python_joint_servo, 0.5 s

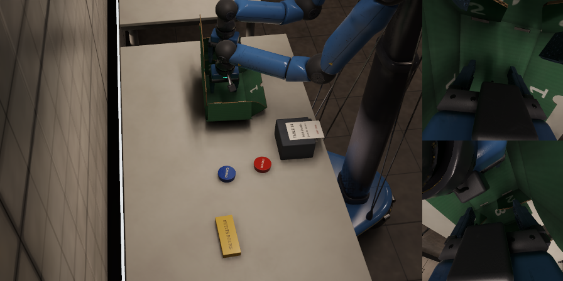R joints -15 9 99 -1 -107 -58, 472 -115 985, 2 -1 -100, 95 -31 2, 87. L joints -26 16 76 13 -86 -65, 480 -39 918, 0 -24 -97, -100 2 0, 74. Torso joints 835. Base. Camera 650 1416 2299, -6 -66 -75, -100 9 0
right.servo_j([-0.255, 0.149, 1.731, -0.013, -1.864, -1.005])
right.gripper.move(0.087)
left.servo_j([-0.461, 0.272, 1.331, 0.221, -1.499, -1.129])
left.gripper.move(0.074)
torso.move(0.835)
base.move(0.000, 0.000, 0.000)

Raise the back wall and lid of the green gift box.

right.servo_j([-0.245, 0.161, 1.696, 0.001, -1.865, -1.012])
right.gripper.move(0.088)
left.servo_j([-0.446, 0.239, 1.534, 0.206, -1.681, -1.111])
torso.move(0.834)
